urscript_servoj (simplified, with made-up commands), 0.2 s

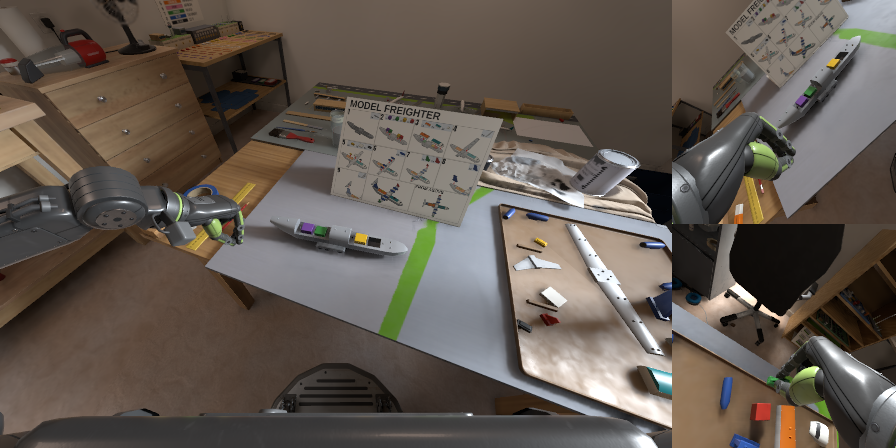R joints 82 86 -81 50 53 -82 78, 277 -827 130, -1 1 -100, -38 -92 0, 0, tips 15 39 124, 17 53 126, 6 44 63, -10 42 56, -22 41 51. L joints 95 77 -94 132 76 -56 28, 394 221 142, 0 -1 -100, -84 54 -1, 0, tips 15 -41 124, 24 -49 125, 6 -50 125, -10 -41 61, -21 -40 55. Torso joints 279. Base. Head 0 49. Camera 98 -2 536, 65 0 -76, 0 -100 0
right: servoj([1.4299, 1.5023, -1.4182, 0.8673, 0.9225, -1.4360, 1.3650])
right: rq_move(255)
right: set_thumb([0.015, 0.039, 0.124])
right: set_index([0.017, 0.053, 0.126])
right: set_middle([0.006, 0.044, 0.063])
right: set_ring([-0.010, 0.042, 0.056])
right: set_little([-0.022, 0.041, 0.051])
left: servoj([1.6636, 1.3406, -1.6419, 2.3088, 1.3201, -0.9701, 0.4830])
left: rq_move(255)
left: set_thumb([0.015, -0.041, 0.124])
left: set_index([0.024, -0.049, 0.125])
left: set_middle([0.006, -0.050, 0.125])
left: set_ring([-0.010, -0.041, 0.061])
left: set_little([-0.021, -0.040, 0.055])
set_torso([0.279])
set_base([0.000, 0.000, 0.0000])
set_head([-0.0011, 0.8598])

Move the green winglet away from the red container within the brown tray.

right: servoj([1.4365, 1.5023, -1.4122, 0.8673, 0.9143, -1.4451, 1.3588])
right: set_thumb([0.017, 0.050, 0.121])
right: set_index([0.018, 0.042, 0.122])
right: set_middle([0.006, 0.045, 0.063])
right: set_little([-0.022, 0.042, 0.051])
left: set_thumb([0.015, -0.044, 0.123])
left: set_index([0.023, -0.047, 0.124])
left: set_middle([0.006, -0.048, 0.124])
left: set_ring([-0.010, -0.042, 0.061])
set_base([0.000, 0.000, -0.0003])
